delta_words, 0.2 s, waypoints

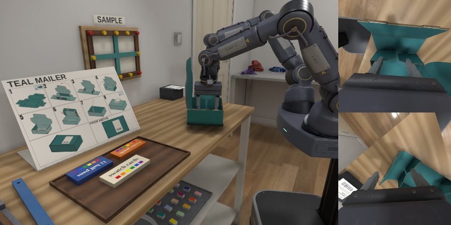R 222 239 1231, 0 100 0, 42 0 -91, 90. L 161 300 926, 2 99 11, -98 0 19, 64. Base. Camera 380, -1 32 95, 100 2 0

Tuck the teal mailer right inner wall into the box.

R right 3 down 2 away 41 cw 15 L right 2 down 7 tipaway 0 open 1 B500501500
